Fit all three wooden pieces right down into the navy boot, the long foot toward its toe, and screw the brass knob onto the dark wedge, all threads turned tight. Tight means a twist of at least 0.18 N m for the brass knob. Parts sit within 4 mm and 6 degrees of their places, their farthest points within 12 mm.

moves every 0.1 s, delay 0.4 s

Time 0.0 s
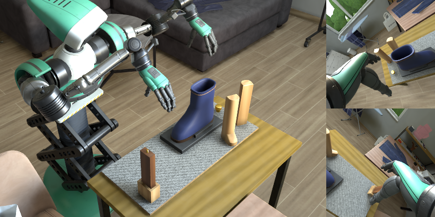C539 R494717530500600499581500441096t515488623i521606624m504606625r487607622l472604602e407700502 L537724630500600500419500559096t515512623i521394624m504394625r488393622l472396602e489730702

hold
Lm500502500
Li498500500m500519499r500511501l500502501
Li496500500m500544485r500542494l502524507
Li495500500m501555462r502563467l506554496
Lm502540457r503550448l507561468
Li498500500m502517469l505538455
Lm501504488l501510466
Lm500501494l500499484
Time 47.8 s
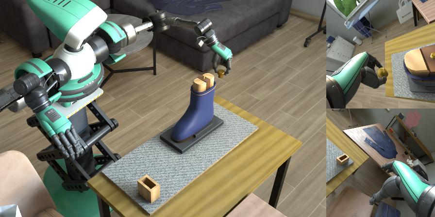C539 R421717473500600500581500441096t515488623i521606624m504606625r487607622l472604602e335720498 L562746621500600499407500536015t515474624i516432625m506455563r490458556l478458551e492724698

L484479481501481500500
L482483479501481501500
L481486478500481501500
L479490476500482501500e508480473
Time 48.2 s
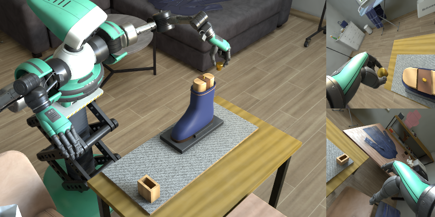C539 R421717473500600500581500441096t515488623i521606624m504606625r487607622l472604602e335720498 L558733617500600499400500508015t515474624i516432625m506455563r490458556l478458551e498720690

Re500500499 L478494474500482501500e501463477
L479498476500481500500e496458479
L481504479500482500500e494463480
L486508485500485501500e495474483
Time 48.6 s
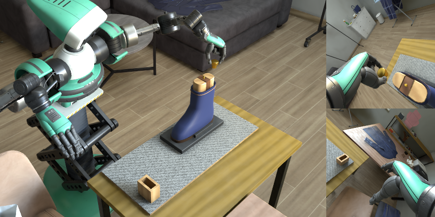C539 R421717473500600500581500441096t515488623i521606624m504606625r487607622l472604602e335720498 L551726609500600499402500479015t515474624i516432625m506455563r490458556l478458551e504717678

L493509492500489501500e498487488
L497507498500494500500e500497495
Le500500499
Lt503480494
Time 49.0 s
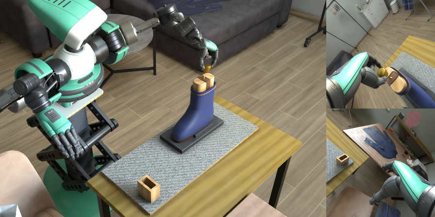C539 R421717473500600500581500441096t515488623i521606624m504606625r487607622l472604602e335720498 L542725599501600500411500454015t515474624i516432625m506455563r490457556l478458551e503701668

hold
hold
hold
hold
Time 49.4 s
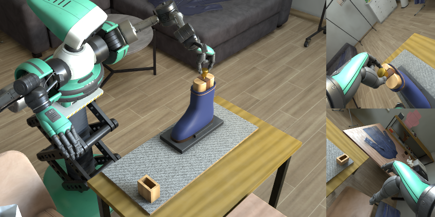C539 R421717473500600500581500441096t515488623i521606624m504606625r487607622l472604602e335720498 L540728597501600500417501445015t515474624i516432625m506455563r490457556l478458551e503698665

L500500502
L500501503e498497504
L499502503500500501500e497495504
L499502501e497494502
L500503500e498496501
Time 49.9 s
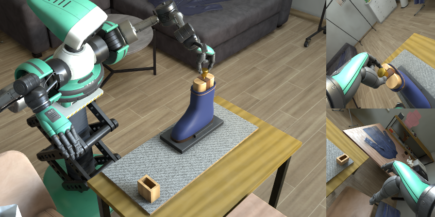C539 R421717473500600500581500441096t515488623i521606624m504606625r487607622l472604602e335720498 L540728597501600500417500445015t516474624i516432625m506455563r490457556l478458551e503698665

L500503500e498496501
L500505500e498497502
L500505500e498497502
L499504500e498497502
